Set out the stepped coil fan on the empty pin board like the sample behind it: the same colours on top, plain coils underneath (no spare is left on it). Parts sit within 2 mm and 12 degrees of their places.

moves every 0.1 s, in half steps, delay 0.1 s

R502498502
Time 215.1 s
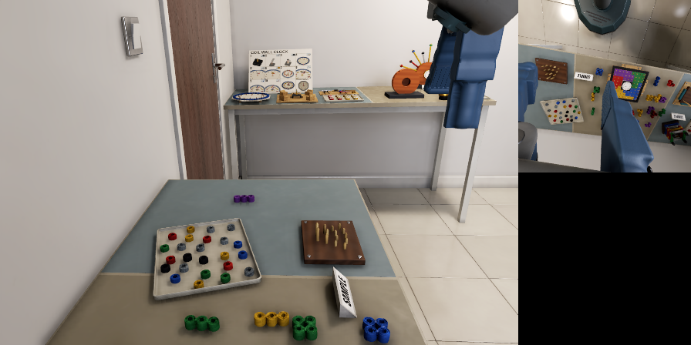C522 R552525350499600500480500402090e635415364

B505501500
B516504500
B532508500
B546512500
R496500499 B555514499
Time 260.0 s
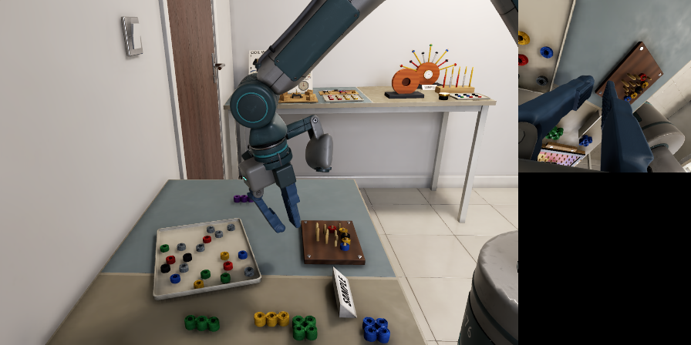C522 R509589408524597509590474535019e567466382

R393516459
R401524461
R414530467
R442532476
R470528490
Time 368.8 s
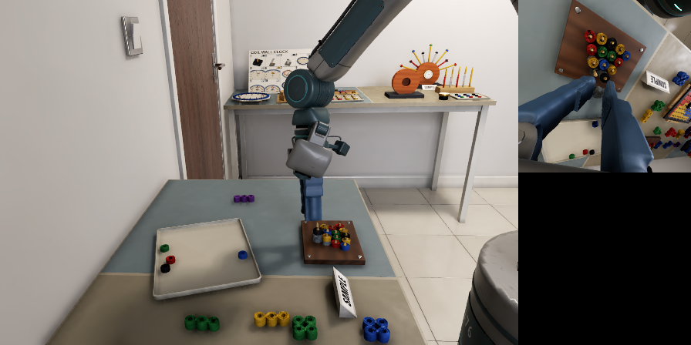C522 R525590416501597475507475404017e581462394

R510506502
hold
hold
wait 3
R500498496
hold
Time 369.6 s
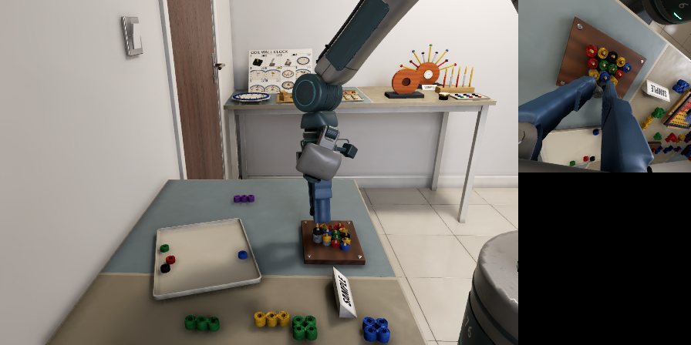C522 R528592418502597475507475403017e581462395

hold
hold
R502502498
R502504498
R502508498
R502508498
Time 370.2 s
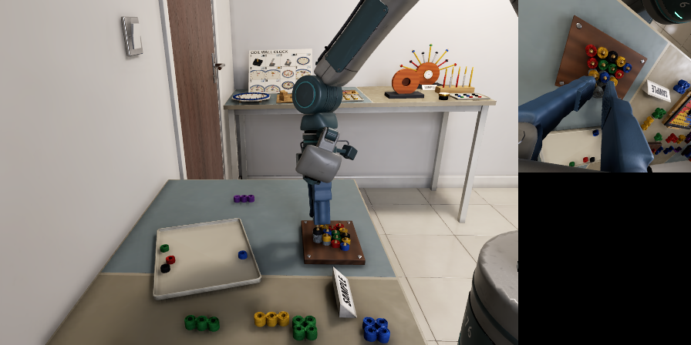C522 R528593417502597475507475403017e581462395

hold
hold
hold
R500498498500500500510
hold
hold
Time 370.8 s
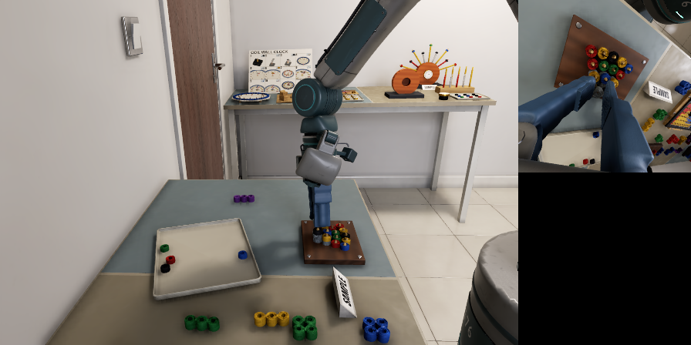C522 R528595417502597475507475404017e580463396

R502496498
R502494498
R502488498502500500492
R498480496
R474474493500512500500
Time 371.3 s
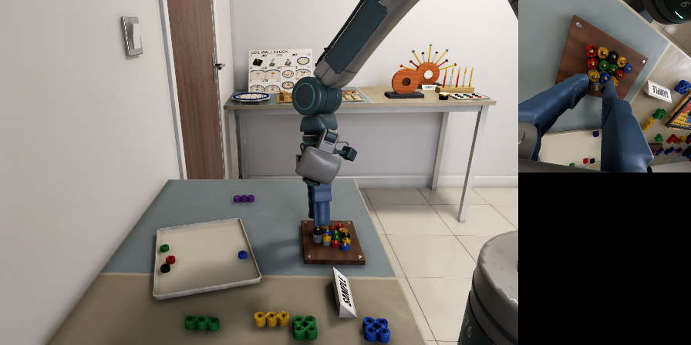C522 R528593417502597475507475403026e580463395

R444472488500528500500
R413476483500548500500
R393482480500564500500
R383490479500572500500
R381496479501574502500
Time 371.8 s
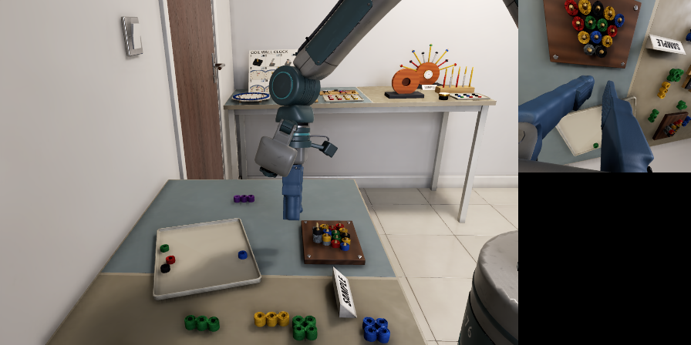C522 R509588414494597476473475407019e577464393

R383500479501574502500
R384500480501574502500
R384504481501574502500
R383508480500574503500
R383512481500576503500
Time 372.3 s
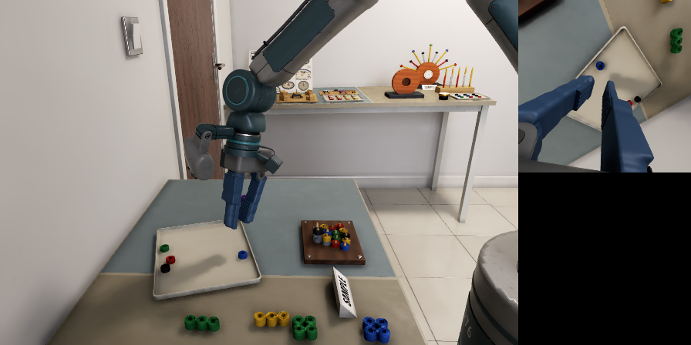C522 R480589409482597485423476441019e565470390

R385516482501576503500
R393524484501574503500
R407530485502570502500
R437530492502554502500
R466526497502534502500
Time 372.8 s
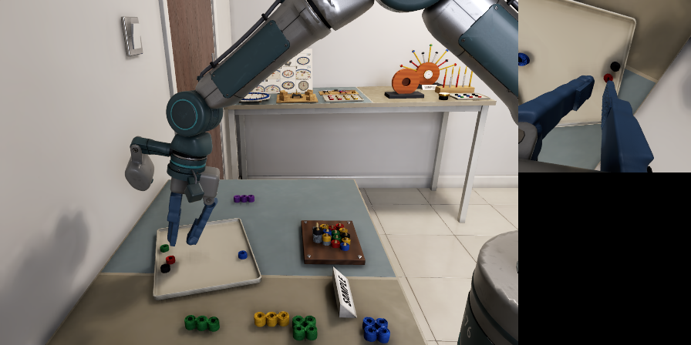C522 R453595405476597499403476498019e550482385

R490514501502516502500
hold
R502498500
hold
hold
hold
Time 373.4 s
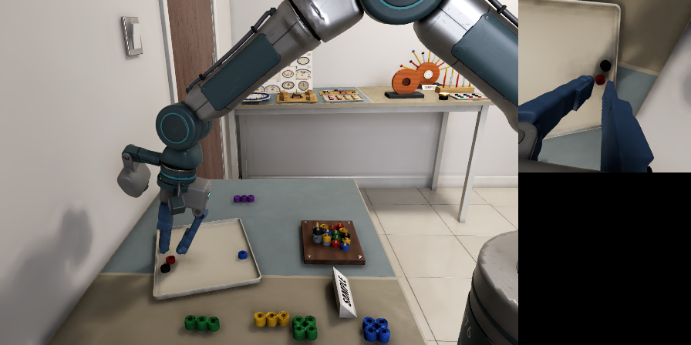C522 R451598405475597502403475508019e546486384

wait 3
R498506500
R492516501
R494524501
R498522500
R502518500
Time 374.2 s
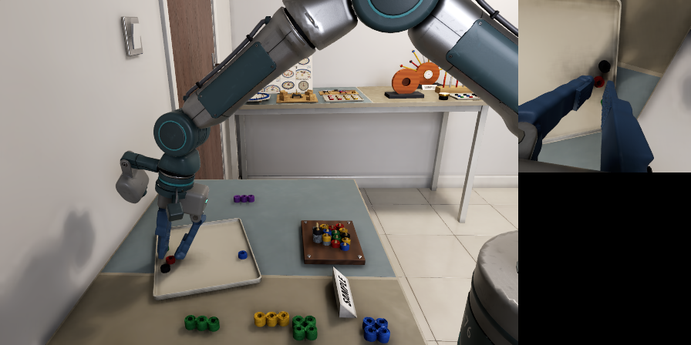C522 R449601405476597502403475508019e544488385

R502510500
R502504500
hold
hold
R504500499500500500493
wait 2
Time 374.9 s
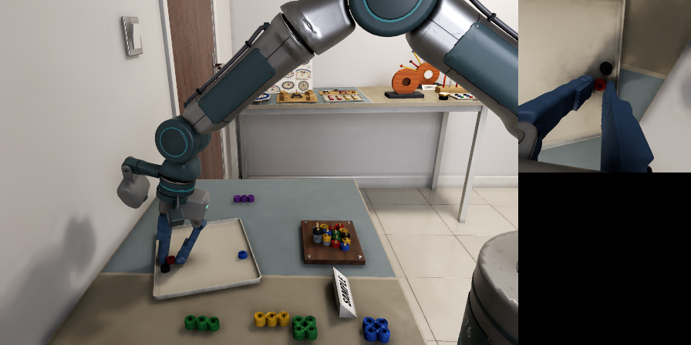C522 R449603405475597502403475508019e543489385

hold
R502494500
R502480500
R513464502500500500506
R536450508
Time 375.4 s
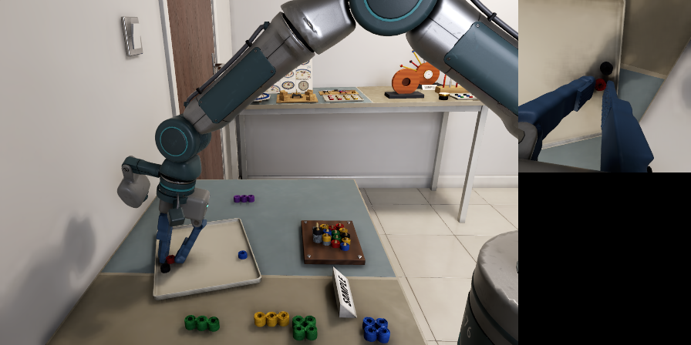C522 R449603405475597502403475508017e544488385

R566452514
R589456520
R606468523
R612474524
R615480525
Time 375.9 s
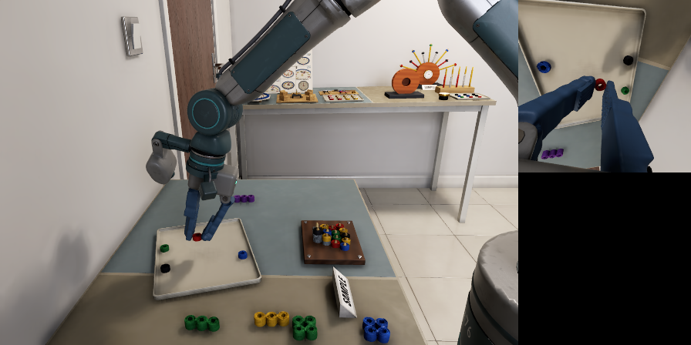C522 R466592409474597502404474508017e557475385

R615484525
R615488525
R615492525
R614494523
R614496523500498498500
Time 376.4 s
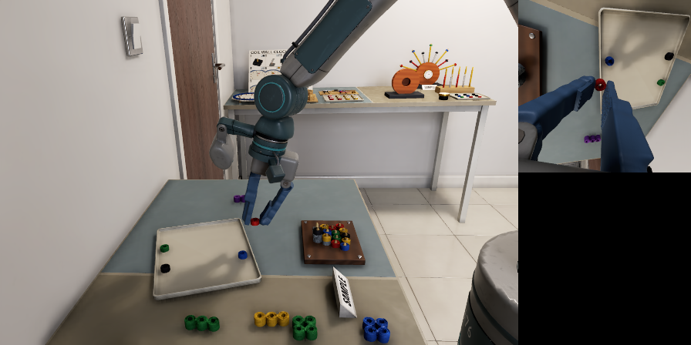C522 R494589415474597502404474508017e575463386

R612500524
R604506524
R584512518
R555516511
R529514505
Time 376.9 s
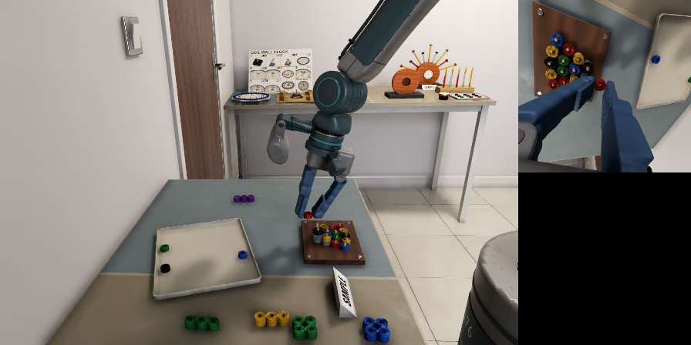C522 R520590421474597501404474507017e589457386

hold
R504500499
hold
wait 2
R500502498
R500506498
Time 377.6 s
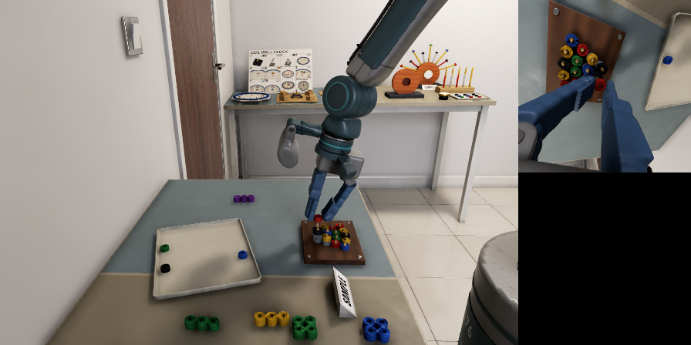C522 R524592422475597502403475507017e590457387

R500510500
R502510500
R502512500
R502512498
hold
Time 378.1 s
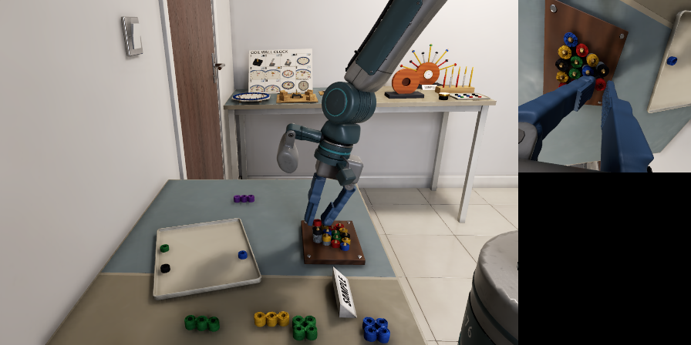C522 R523596422475597501403475507017e588458389

R502502498
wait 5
R500498498
hold
hold
R502498498500500500510
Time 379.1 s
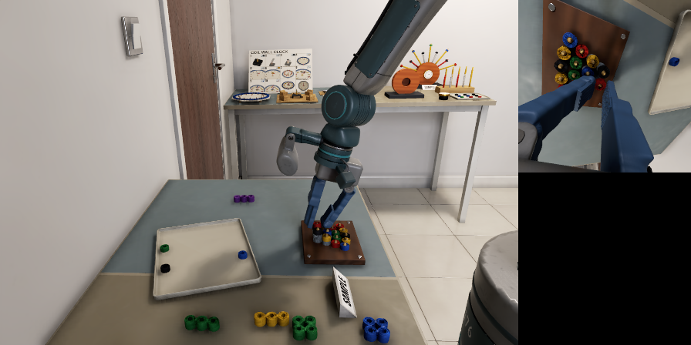C522 R523597422476597502403475507017e587458389

hold
hold
R500496498
R506498497
R508488497
R510472496500500500528
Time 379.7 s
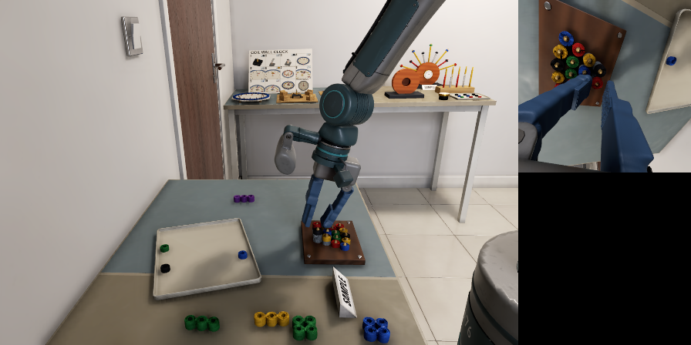C522 R522596422475597502403475507022e587458389

R513438494
R517410491500500500540
R520392488500500500540
R522398488
R515434491
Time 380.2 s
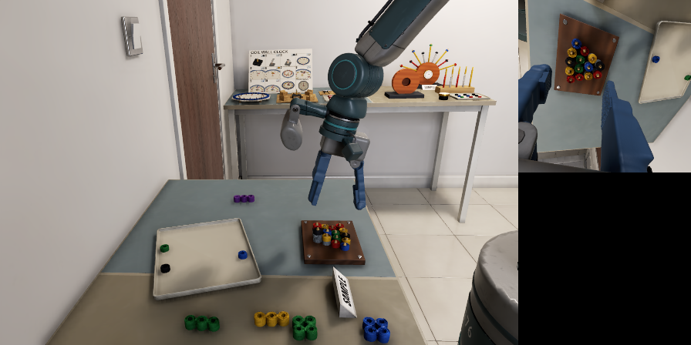C522 R526580420475597502403475507088e599453381

hold
R500498498
hold
hold
hold
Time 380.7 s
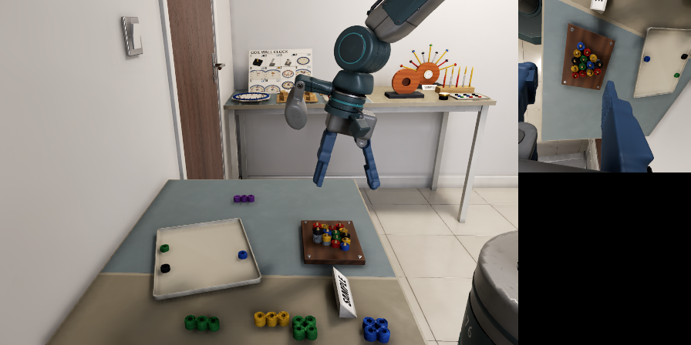C522 R527572419475597502403475507090e605451377

R502498500
hold
hold
hold
hold
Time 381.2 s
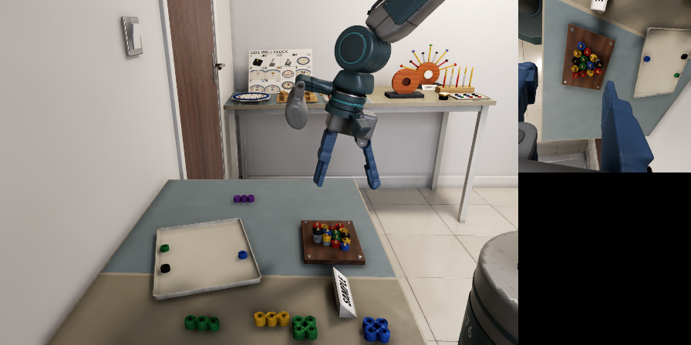C522 R527572419475597501403475507090e605451377

hold
hold
hold
hold
hold
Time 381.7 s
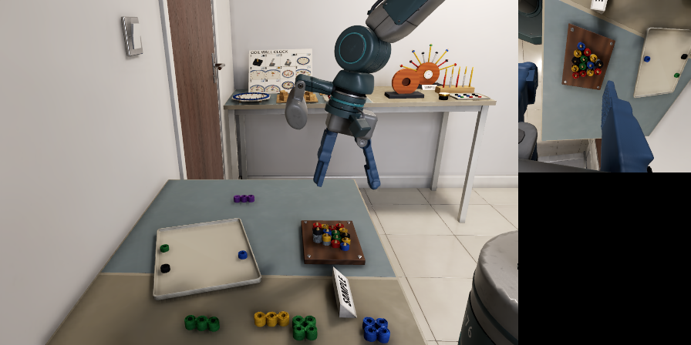C522 R527572419475597501403475507090e605451377

done
